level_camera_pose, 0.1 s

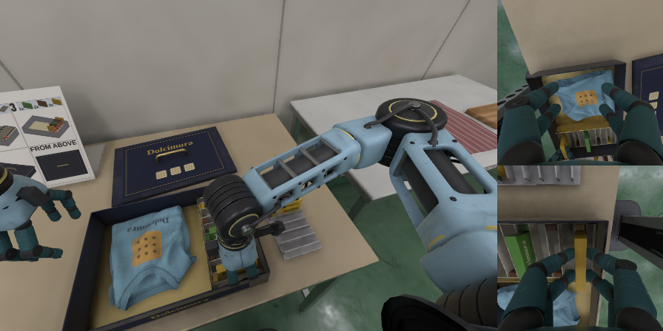R -22 469 159, 0 100 0, 30 0 -95, 10, tips 18 -13 131, 19 14 131, -19 14 131, -19 -13 131. L -355 362 175, 0 100 1, -13 0 99, 59, tips 18 38 131, 19 -38 131, -19 -38 131, -19 38 131. Base. Head -17 46. Camera 553, 0 72 69, 100 0 0
R494617290500600500530500405010t500500500i500500500m500500500r500500500 L411591294500600501487500599059t500500500i500500500m500500500r500500500 B500500500 E500500

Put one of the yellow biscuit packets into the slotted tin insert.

R495619290500600500530500405000t500511496i500483493m500485493r500515493 L411591294500600500487500599060
